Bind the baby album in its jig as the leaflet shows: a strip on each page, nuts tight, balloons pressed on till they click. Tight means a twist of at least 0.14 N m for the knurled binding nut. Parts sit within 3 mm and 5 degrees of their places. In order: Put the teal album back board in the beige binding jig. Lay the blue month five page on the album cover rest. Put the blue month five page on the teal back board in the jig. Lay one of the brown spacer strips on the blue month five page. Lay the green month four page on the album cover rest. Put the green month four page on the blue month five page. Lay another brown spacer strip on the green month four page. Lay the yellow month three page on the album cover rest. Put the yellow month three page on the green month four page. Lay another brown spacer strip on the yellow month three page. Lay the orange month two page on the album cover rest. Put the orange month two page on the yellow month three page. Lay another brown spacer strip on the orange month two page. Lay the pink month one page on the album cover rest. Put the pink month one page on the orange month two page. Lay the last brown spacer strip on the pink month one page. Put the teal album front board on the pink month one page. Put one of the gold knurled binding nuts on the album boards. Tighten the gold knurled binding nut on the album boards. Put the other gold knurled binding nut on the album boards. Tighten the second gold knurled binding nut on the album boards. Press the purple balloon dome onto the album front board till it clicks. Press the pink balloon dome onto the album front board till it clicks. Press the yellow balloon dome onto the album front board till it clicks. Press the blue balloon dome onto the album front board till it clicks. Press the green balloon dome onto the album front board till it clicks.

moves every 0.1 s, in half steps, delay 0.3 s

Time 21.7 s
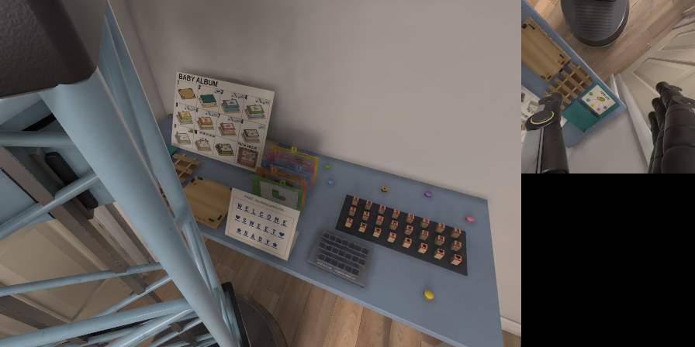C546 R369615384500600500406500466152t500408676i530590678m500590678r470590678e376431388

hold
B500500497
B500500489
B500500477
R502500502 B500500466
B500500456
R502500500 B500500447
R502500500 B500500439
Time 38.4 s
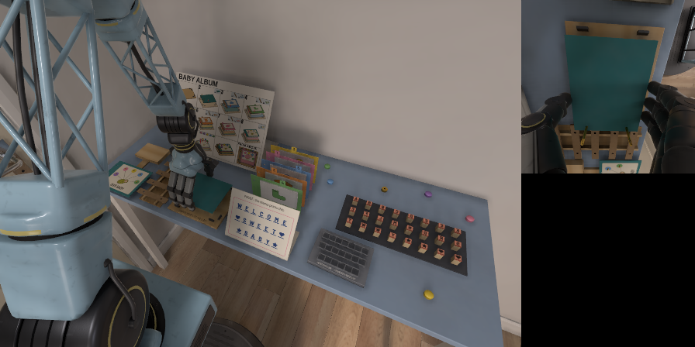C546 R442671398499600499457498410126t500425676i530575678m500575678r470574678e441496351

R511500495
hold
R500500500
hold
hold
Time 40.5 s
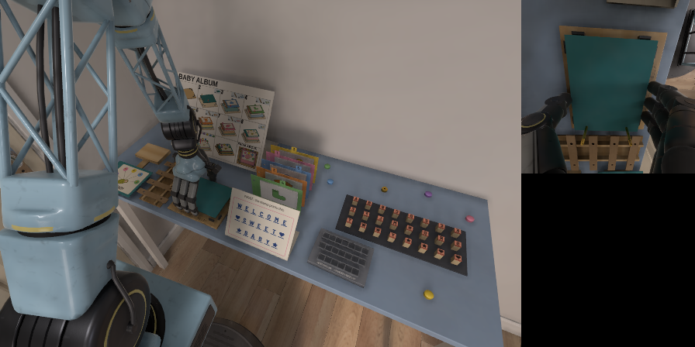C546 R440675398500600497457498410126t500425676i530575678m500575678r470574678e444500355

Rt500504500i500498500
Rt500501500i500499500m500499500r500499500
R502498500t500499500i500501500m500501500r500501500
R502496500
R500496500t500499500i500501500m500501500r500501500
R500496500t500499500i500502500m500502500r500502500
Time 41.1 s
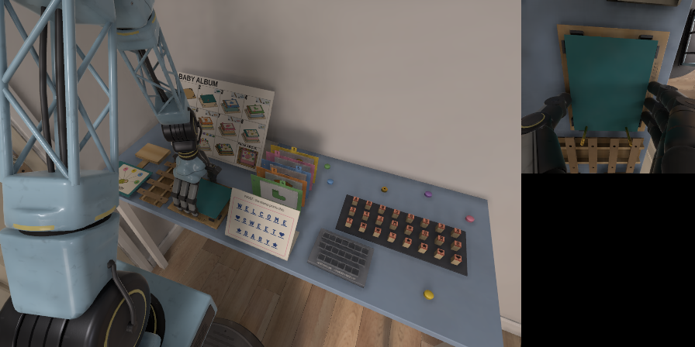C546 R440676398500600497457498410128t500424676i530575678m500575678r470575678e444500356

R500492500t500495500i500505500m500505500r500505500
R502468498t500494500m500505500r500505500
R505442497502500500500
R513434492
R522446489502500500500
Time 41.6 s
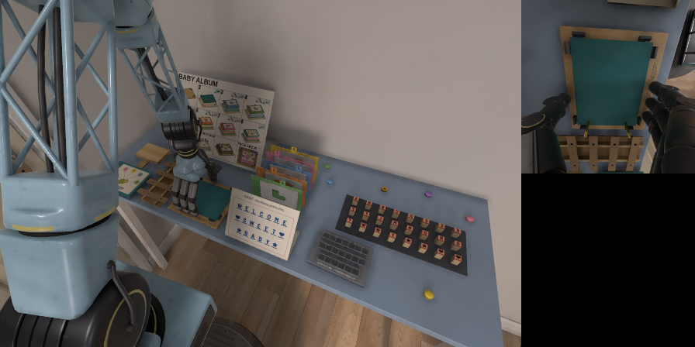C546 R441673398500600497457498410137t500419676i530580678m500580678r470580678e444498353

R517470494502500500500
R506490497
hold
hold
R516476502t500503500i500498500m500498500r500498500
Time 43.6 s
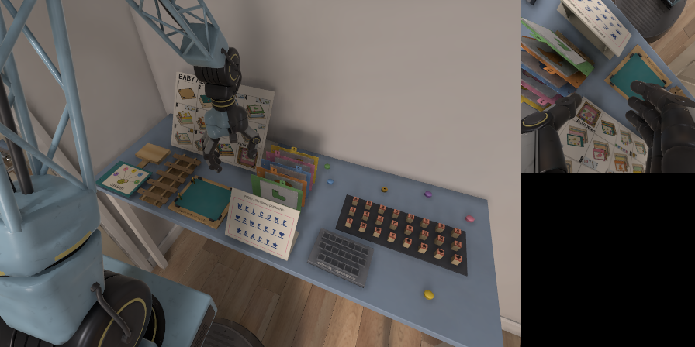C546 R474635399499600500400499491074t500444676i530542678m500542678r470542678e448482324

R534498503498578498500t500512500i500488500m500489500r500488500e487506518
R534500503500578498500t500512500i500488500m500489500r500489500e490506517
R536500501500578500500t500512500i500489500m500490500r500489500
R536498501500578500500t500512500i500494500m500495500r500495500
R534498503500576498500t500512500i500496500m500496500r500496500
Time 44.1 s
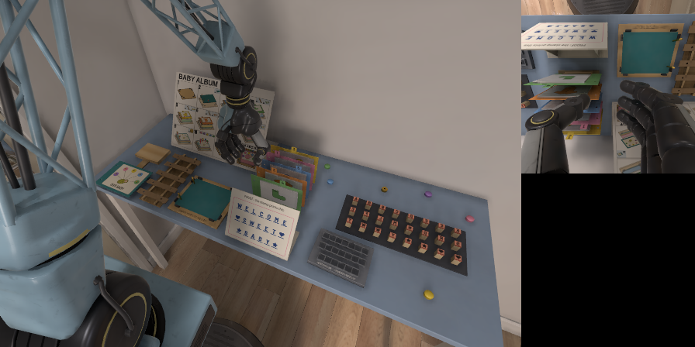C546 R484634400500600500420500561041t500460676i530524678m500524678r470524678e446483328

R532498502500578498500t500512500
R534500503500578498500t500502500m500499500r500499500
R536500503500578500500t500503499i500497499m500497499r500497499
R534498503500576500500t500502500i500499500m500499500r500499500
R532498500500574498500t500505500e485512524
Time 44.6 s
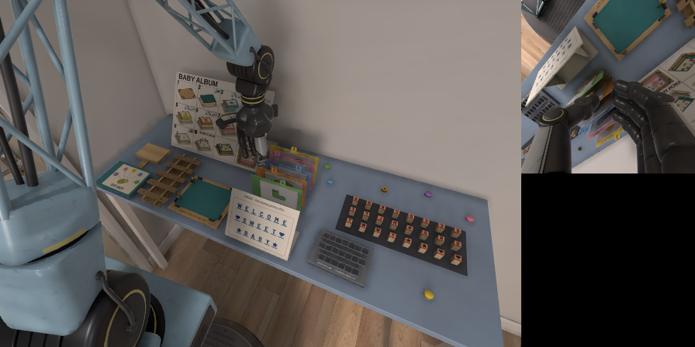C546 R493634400500600500482500598019t500475676i530517678m500518678r470518678e445485332

R526500502500560498500i500501500
R518498502500542500500t500501500
R512498500500522500500t500503499i500499499m500498499r500499499
Rt500501500i500501500m500501500r500501500
Rt500502500i500499500m500499500r500499500
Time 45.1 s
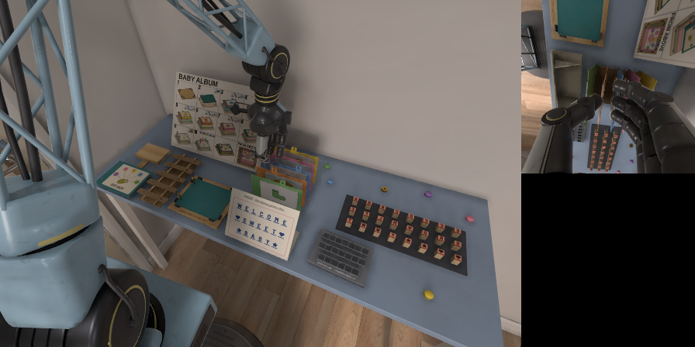C546 R501634401500600500540500592015t500478676i530517678m500517678r470517678e443488337

Rt500504499i500498500m500498500r500498500
Rt500505498i500497499m500497499r500497499
Rt500501500i500501500m500501500r500501500
Rt500499501
hold
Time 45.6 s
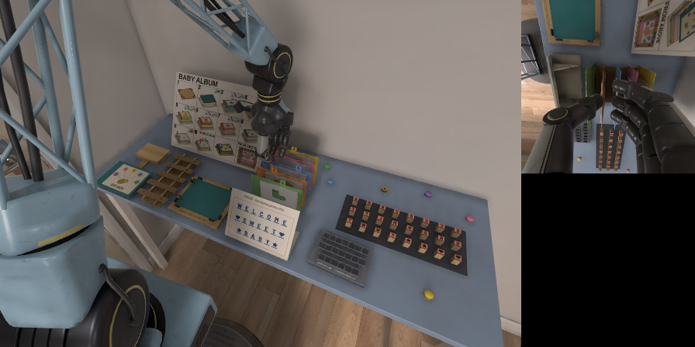C546 R501634401500600500543500590010t500482675i530515678m500515678r470515678e443488338

R502502498
R521506495
R540510491502500498500
R554512489505500497500
R556512488506500497500
R556512488506500497500
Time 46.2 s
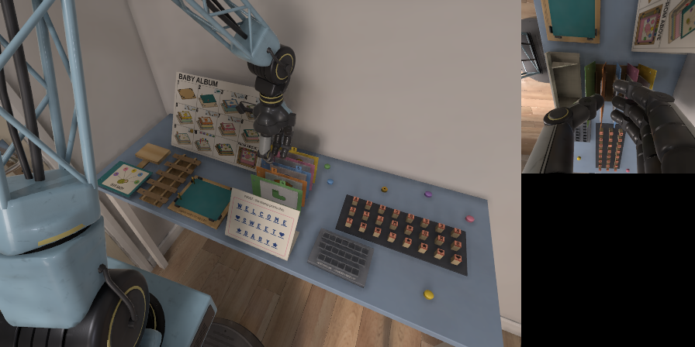C546 R505635400500600501543499590012t500481676i530516678m500517678r470516678e445489339

R556514490
R548516490504500499500
R533520494504500499500
R519522497
R508524499
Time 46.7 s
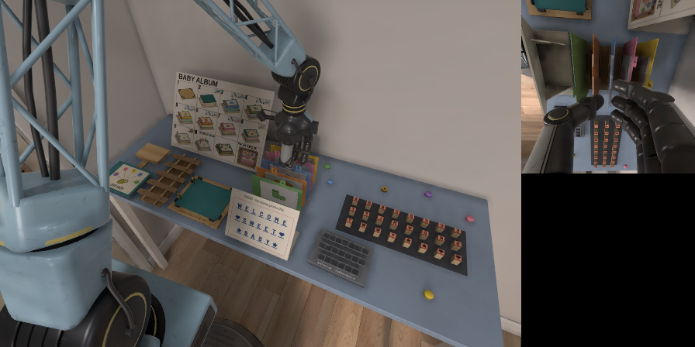C546 R520639397502600505543495590012t500481676i530517678m500517678r470517678e453491341

R502528502
R500526502
R500516500
hold
hold
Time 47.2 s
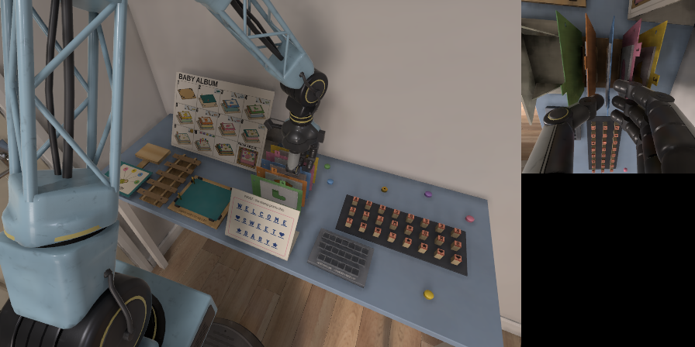C546 R522646397502600506543494590012t500481676i530517678m500517678r470517678e457494344

hold
Rt500502500i500499500m500499500r500499500
R500500500t500505500i500496500m500496500r500496500
hold
Rt500505500i500496500m500496500r500496500
Rt500505500i500496500m500496500r500496500
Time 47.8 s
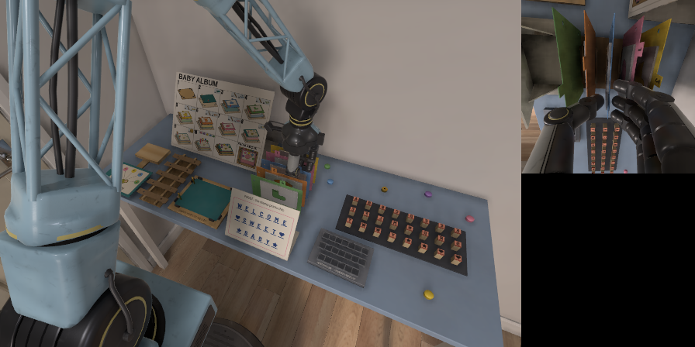C546 R522646397503600506543494590010t500482676i530516678m500516678r470516678e457494344

Rt500505500i500496500m500496500r500496500
Rt500505500i500496500m500496500r500496500
Rt500501500i500501500m500501500r500501500
Rt500509495i500496498m500496498r500496498
Rt500518490i500491496m500491496r500491496
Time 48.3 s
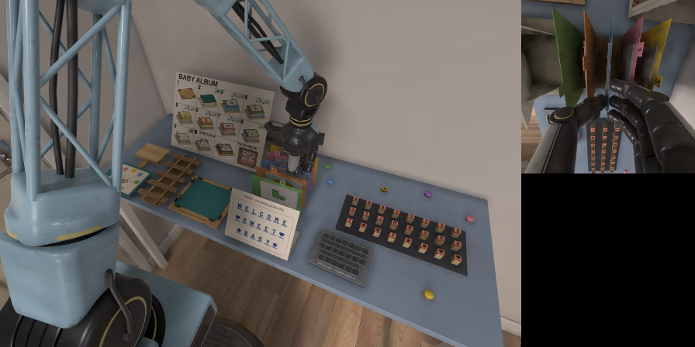C546 R522646397503600506543494590000t500488676i530510678m500510678r470510678e457494344

Rt500524486i500487494m500487494r500487494
R500498500502500498500t500520489i500488495m500488495r500489495
R500484500515500494500t500516492i500491496m500491496r500491496
R496466497526500487500t500513494i500493497m500493497r500493497
R493450495530500484500t500510495i500494498m500494498r500494498
R484446502528500486500t500509496r500495498
R468446514519500491500t500508497i500495498m500495498r500496499
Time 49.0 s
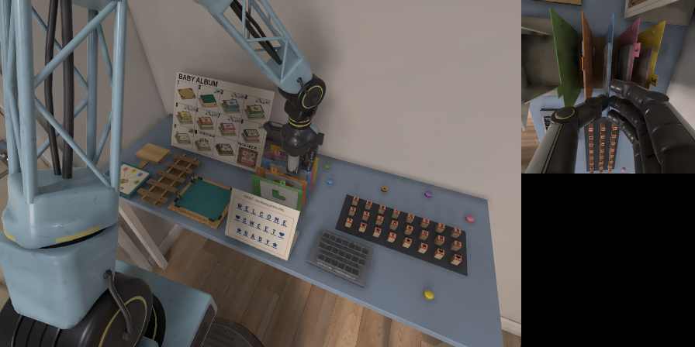C546 R522643397507599515542483589000t500491675i530510677m500510677r470509677e457490337

R453450522511500495500t500507497
R431468533i500496498
R414488541t500506497
R400500549i500497499e462496501
R392500554m500496498r500496498e472498498
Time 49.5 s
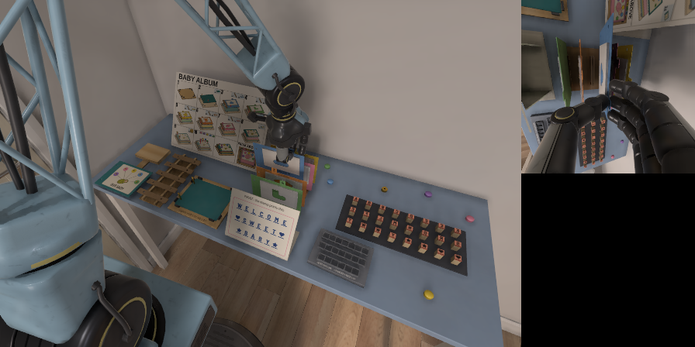C546 R512630401515594531540466585000t500490675i530510677m500510678r470510678e449481322

R390500553t500506498r500497499e478498501
R388500553e479500505
R388500551500500502500e481502509
R390500548497500504500e476506515
R389502545495500503500e464508523
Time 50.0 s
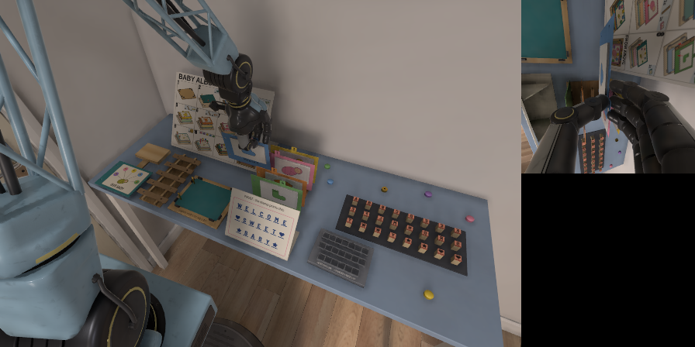C546 R483630415515594530540466585000t500490675i530510678m500510678r470510678e440481323

R387504545494500503500e458512529
R385506545493500505500
R385506543491500507500
R383506540489500507500
R381506540489500505500
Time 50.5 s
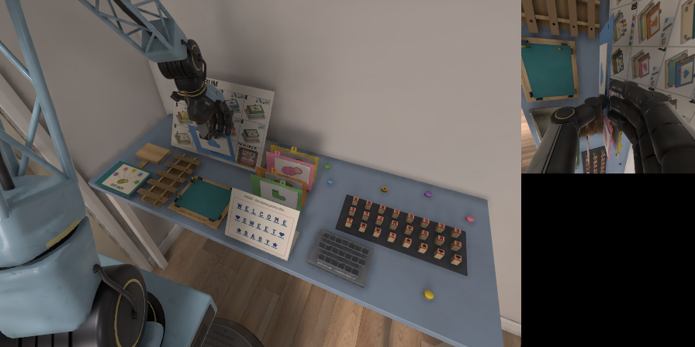C546 R453631428512596526541472587000t500490675i530510678m500510678r470510678e430483329

R383506540489500505500
R385506541491500507500
R385506541491500507500
R383506540489498507500
R383506542489498507500
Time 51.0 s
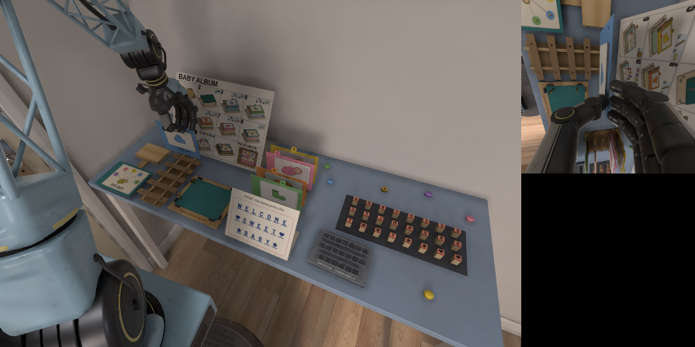C546 R421633438508598516543482589000t500490675i530510678m500510678r470510678e419490340

R385508543489500507500
R399514547485498508500
R416524553481494509500
R452534556476490511500
R481538552472490512500
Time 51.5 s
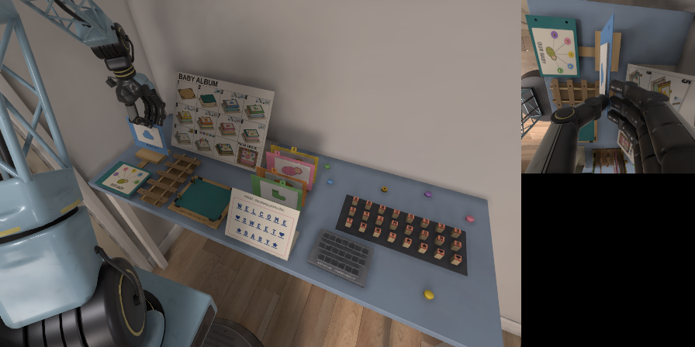C546 R390635449503600504542495591000t500490675i530510678m500510678r470510678e408501353

R499538550470488512500
R503538549472488512500
R506536543476490511500
R513532538479492509500
R513532536479492509500
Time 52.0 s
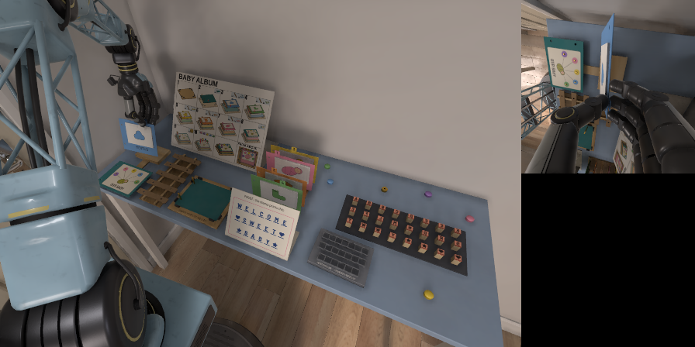C546 R383644463495598479532522592000t500490675i530510678m500510678r470510678e410525377

R513534536479490509500
R510538532483492508500
R509546523487494506500
R507552519492498503500
R507554519
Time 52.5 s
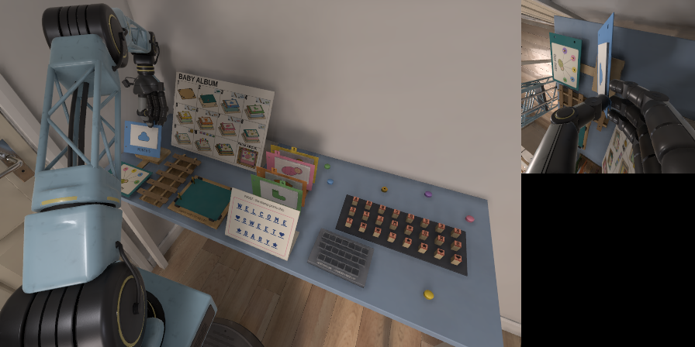C546 R386653472490591460522541588000t500490675i530510678m500511678r470510678e414552393

R505550519
R506544517t500505498m500491496r500496498
R504532513t500505498m500491496
hold
Rt500507497m500489495r500498499
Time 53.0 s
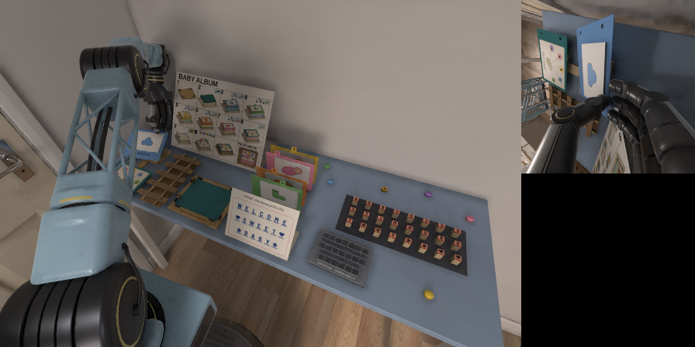C546 R387666477489589455521546586003t500490675i530509677m500516680r470509678e415571399

hold
Rt500506498m500489496
R501500504t500503499i500499500m500495498r500499500
R501498506506500499500t500499500i500501500m500499500r500499500
R503496506m500501500r500501500
R503492505506500497500t500499500i500501500
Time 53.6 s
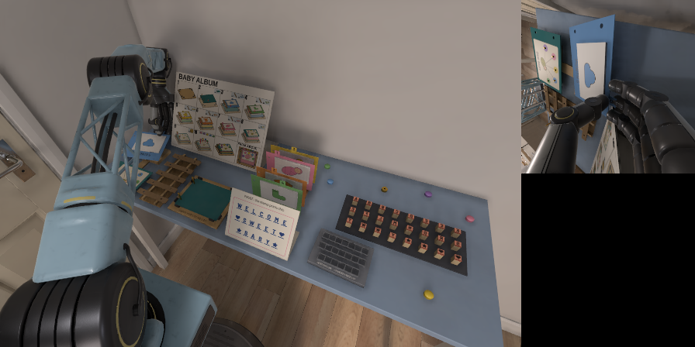C546 R387668477489589455521546586005t500490675i530509677m500518681r470509677e415574399

R503494506t500499500i500502500m500501499r500502500
R501494506504500499500t500498500i500502500m500501499r500502500
R500484500508498497500t500493500i500506500m500504499r500506500
R497462492515498494500t500488500i500509500m500506497r500510500
R492446483519496493500t500486501i500512501m500506498r500512501
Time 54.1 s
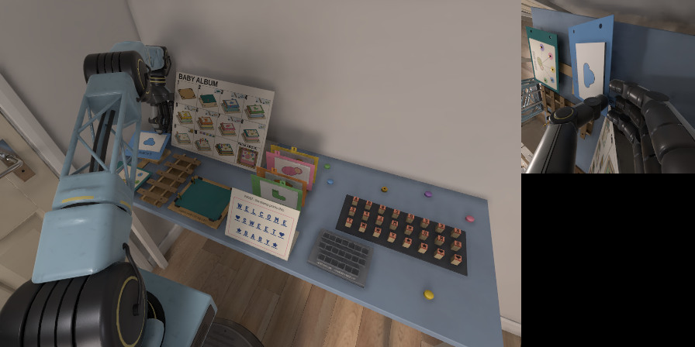C546 R388667479490590458522543588008t500488675i530511677m500520681r470510677e415571399

R489448478521482493500t500487501i500513501m500507499r500513501
R485458476523462497500t500488501i500512501m500508500r500513501
R483478477520438505500t500488500i500512500m500509499r500513500
R483496479515420510500t500488500i500512500m500510500r500512500
R482510481513410512500t500488500i500512500m500511500r500512500
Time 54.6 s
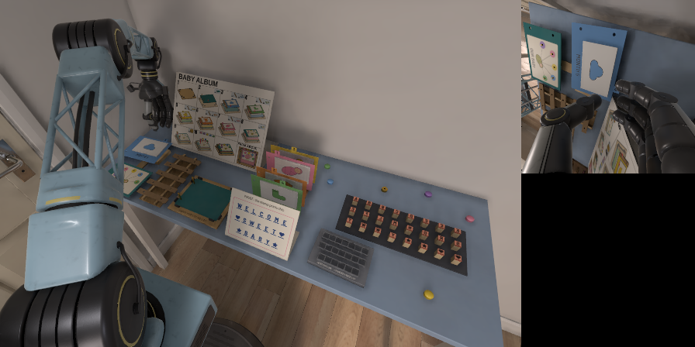C546 R386657476498596472514528595031t500473676i530525678m500528679r470524678e411545389

R481508479514406512500t500488500i500512500m500511500r500512500
R483508477514406512500t500488500i500512500m500511500r500512500
R483508479513406512500t500487500i500512500m500511500r500512500
R484510482511404512500t500487500i500512500m500512500r500512500
R484510482511404510500t500487500i500511500m500512500r500512500
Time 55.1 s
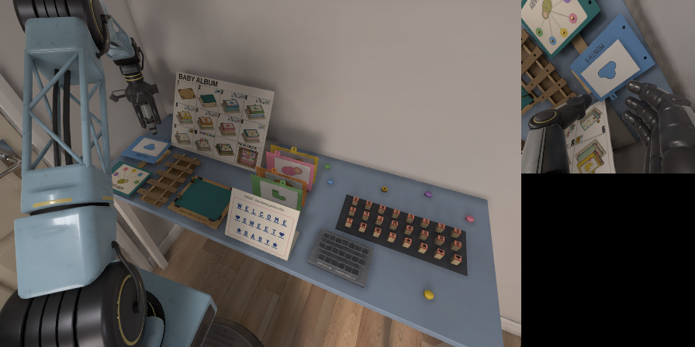C546 R382657471504599488440512579063t500457676i530542678m500543678r470543678e413532383

R488508486507406509500t500488500i500511500m500512500r500511500
R487506490503404506500t500488500i500511500m500512500r500511500
R490506497500404502500t500488500i500512500m500511500r500511500
R490506497500404502500t500486500i500512500m500511500r500512500
R488506496500404502500t500487499i500512499m500511499r500512499
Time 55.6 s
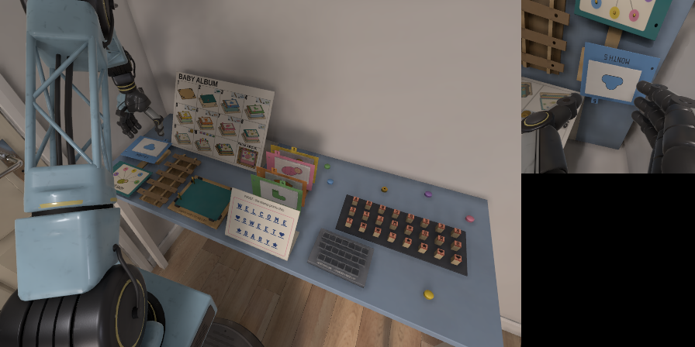C546 R377659467500600499400500503098t500439677i530560679m500561679r470560678e423528381

R490504497500406500500t500488499i500511499m500512499r500511499
R490504497500406500500t500488499i500511499m500512499r500511499
R490506497500414502500t500488500i500509501m500509501r500508501
R494504499500432502500t500491501i500510500m500510500r500507501
R494502499500454500500r500505501
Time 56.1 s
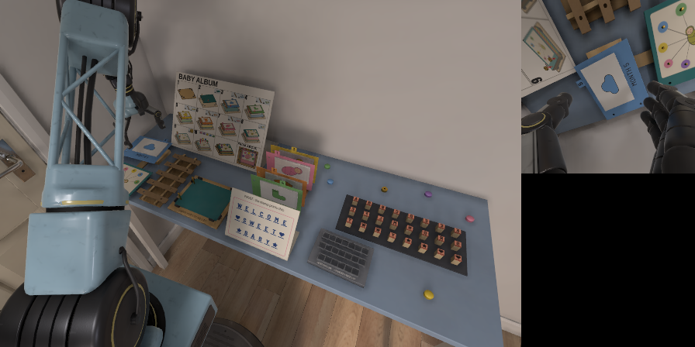C546 R374661466500600500436500423133t500421676i530578678m500578678r470578678e432532385

R496500499500478500500t500496500i500504500r500505500
R500500498t500496499
hold
hold
R501520494498508500500t500503500i500498500m500497500r500498500
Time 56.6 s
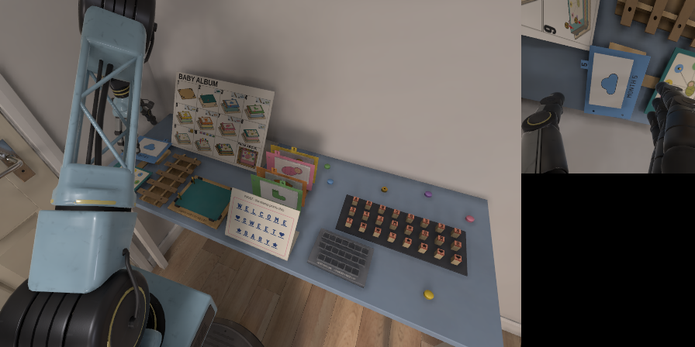C546 R373662465500600500477500403152t500410676i530590678m500591678r470589678e435535386

R500540488496514499500t500506500i500495500m500494500r500495500
R498548488496516501500
R497544490498512502500t500504500i500496500m500495500r500496500
R501536494500506500500t500504500i500496500m500496500r500496500
R501530496500502500500t500501500i500501500m500499500r500501500
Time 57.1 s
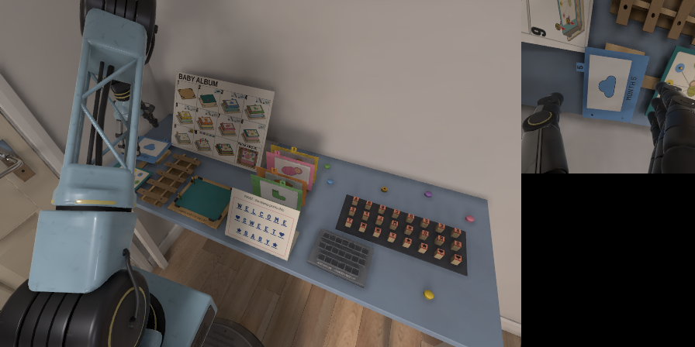C546 R373667464500600498470498405150t500412676i530587679m500586678r470586678e434538388

R500526498t500502501i500499500m500499500r500499500
R500524498t500499500
R500514500i500501500r500501500
Rt500504501i500499500m500498500r500499500
R500498500t500507502i500498501m500496501r500497501
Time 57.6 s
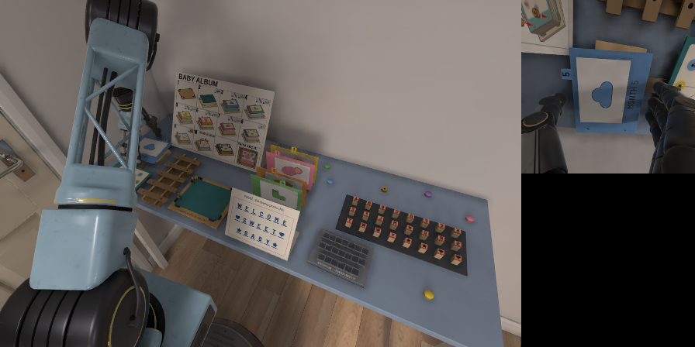C546 R373676462499600497466497406143t500415676i530584679m500582678r470584678e433542390

Rt500508502i500496501m500496501
Rt500499499i500500499m500499500r500500499
Rt500500498i500498499m500497499r500498499
Rt500503498i500495499m500494499r500495499
Rt500508499i500491500m500491500r500491500
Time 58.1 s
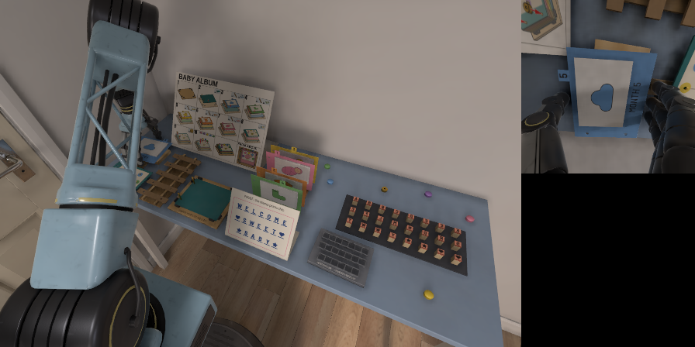C546 R373677462499600497466497406134t500421678i530582679m500578679r470581679e433542390

Rt500509500i500490500m500495500r500490500
Rt500496500i500496500m500501500r500496500
Rt500498500i500501500m500499500r500501500
Rt500502501i500501500m500498500r500501500
Rt500507501i500497500m500495500r500497500
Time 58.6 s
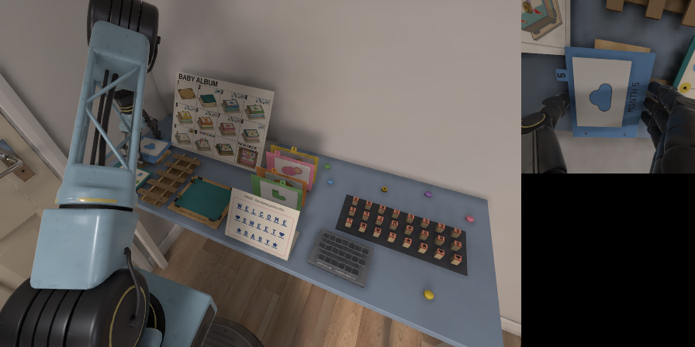C546 R373677462499600497466497406126t500423676i530573678m500573678r470572678e433542390

hold
Rt500506501i500496501m500495501
Rm500495501r500497501
Rt500506501
R500496498i500497500
R501474496
R501452490
R508446471
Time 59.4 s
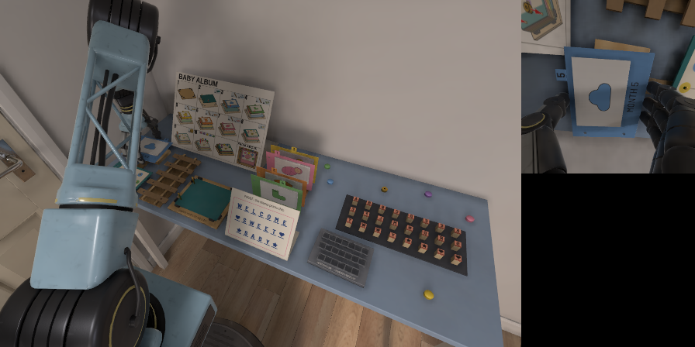C546 R373677462499600497466497406126t500422676i530572678m500572678r470572678e433542390

R521458450
R542470427500502500500
R561478409500504500500
R576488405498504500500
R585496409498504500500
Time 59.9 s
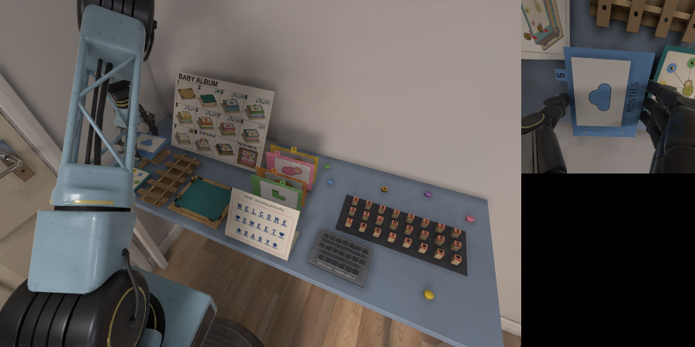C546 R376667454499600498466498406126t500422676i530572678m500572678r470571678e438528382

R591500412498506500500
R593498412498506500500
R591498412498506500500
R591498414498506500500
R594500416
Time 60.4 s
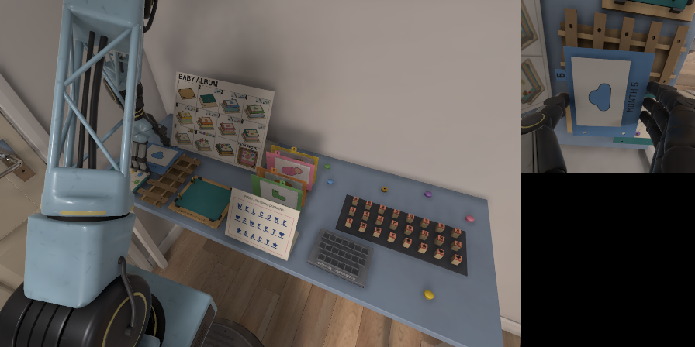C546 R397665430499600499462499408126t500422676i530572678m500572678r470571678e450511367

R598502421498504500500e540464447
R601504427e543472451
R604506434498502500500e549478454
R607508442e550486458
R600508451e548490462
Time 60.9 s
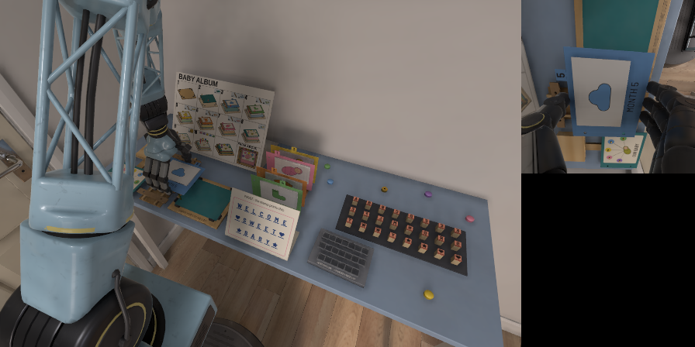C546 R423665408499600499458499409126t500422676i530572678m500572678r470571678e461500352

R576506464e538494473
R550504475e525498483
R528502486498500500500e511498491
R517502492e505500495
hold
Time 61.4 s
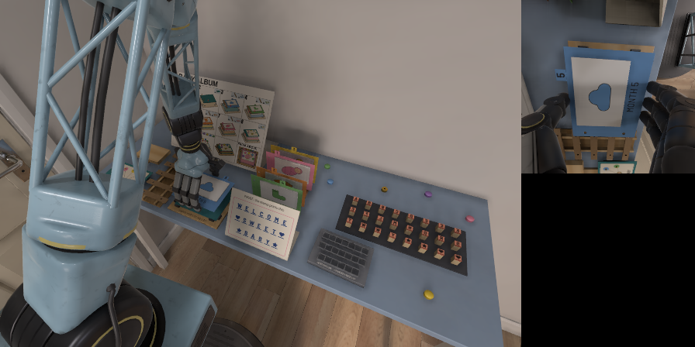C546 R447667395499600499457498410126t500422676i530572678m500572678r470571678e473497343

hold
hold
hold
hold
R492500503
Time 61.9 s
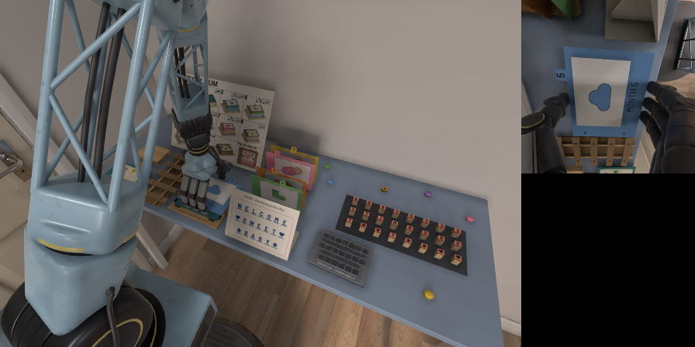C546 R450667393499600498457497410126t500422676i530572678m500572678r470571678e473497342

R483500508
R477502509
R477502509
R481502507500498502500
R485502506
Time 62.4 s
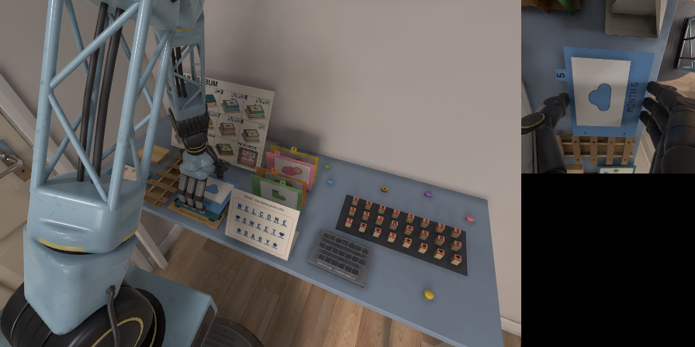C546 R447667394499600498457497410126t500422676i530572678m500572678r470571678e472498344

R494504503
R496504501
R498508502
R500510500
R502514500
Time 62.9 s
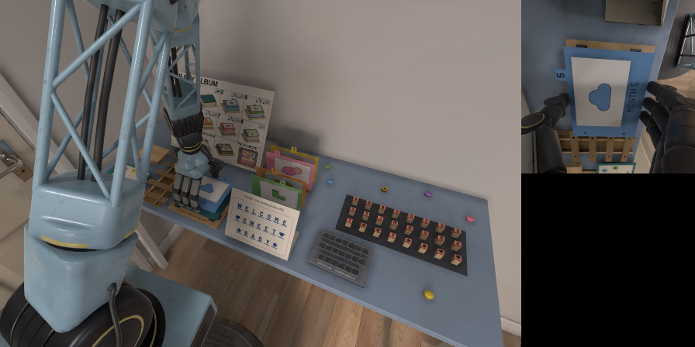C546 R444668396498600497458497409126t500422676i530572678m500572678r470571678e471499346

R502514500
R500512500
R498508500
R500504500
R500502500
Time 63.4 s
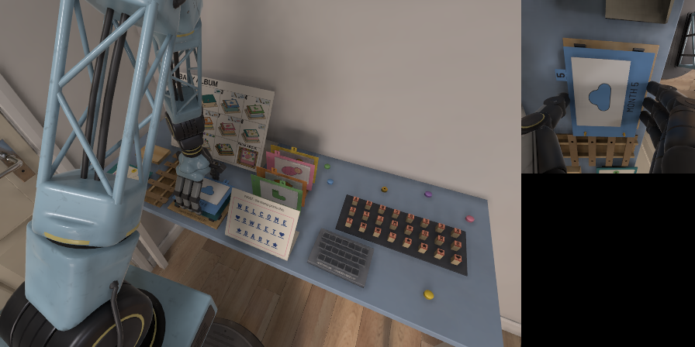C546 R444672396498600498458497409126t500422676i530572678m500572678r470571678e471501349

hold
hold
hold
R502514500
R502528500t500504501m500496501r500499500
R500522500t500501500i500499500m500499500
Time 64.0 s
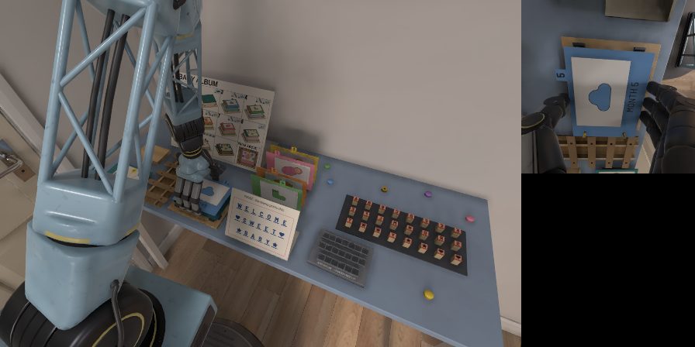C546 R443673396498600498458497409126t500422676i530572678m500572678r470571678e470501350

R498504500t500499500i500501500m500501500r500501500
R500496498
R500498500t500499500i500501500m500501500r500501500
R500496500t500499500i500502500m500501500r500502500
R500490500t500497500i500504500m500503500r500504500
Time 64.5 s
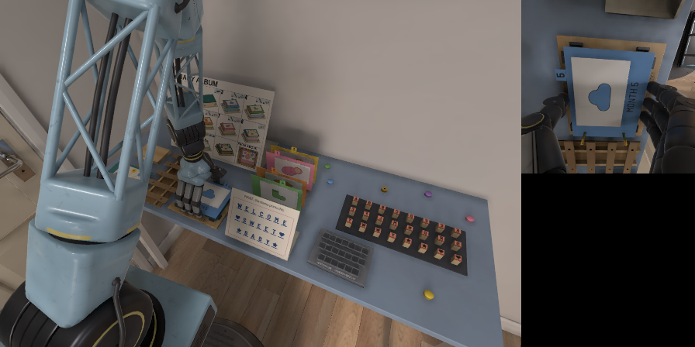C546 R444676396498600498458497409128t500421676i530573678m500573678r470572678e470503352

R500468500t500495500i500507500m500508500r500507500
R502444500t500497500i500506500r500506500
R504434503502502498500r500504500
R503442505505502497500
R501466504
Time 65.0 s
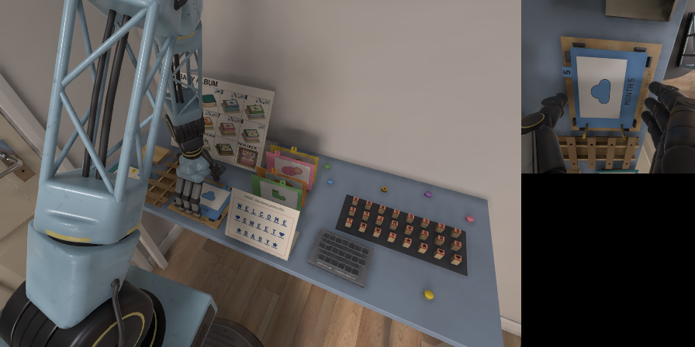C546 R444669396498600498458497409140t500416675i530580678m500579678r470579678e471499347

hold
hold
hold
Rr500501500
Rt500499501i500507499m500502501r500508498
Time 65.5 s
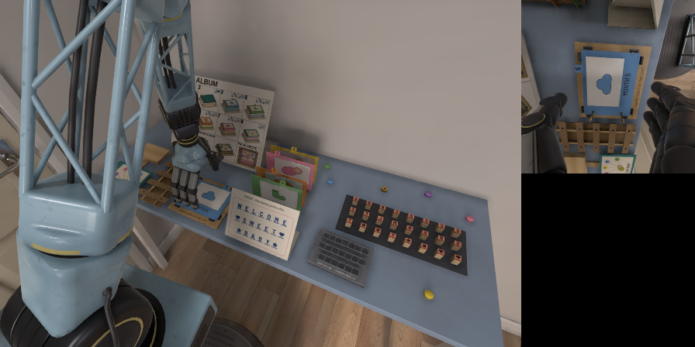C546 R444661397500600500457500410141t500416675i530581678m500581678r470580678e469495340

Rt500496501i500517495m500505501r500522493
Rt500494501i500532487m500507500r500528489
Rt500494501i500530486m500507500r500530485
Rt500495500i500522487r500520488
Ri500512491m500502500r500512491
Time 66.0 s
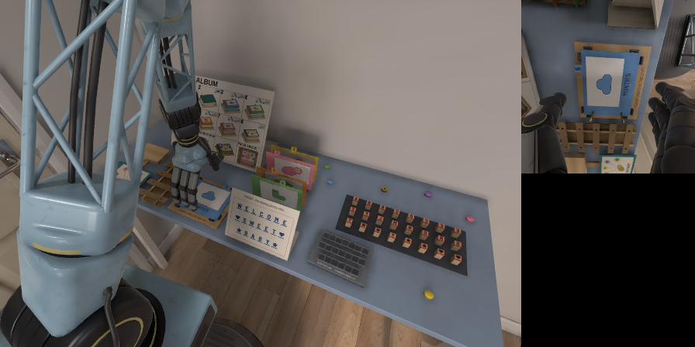C546 R444661397500600500457500410150t500412676i530598673m500586678r470600673e469495340

Ri500508493r500508493
hold
R499500504t500502500m500498500r500504497
R491500525t500505500m500495500
R479502550t500508500m500492500
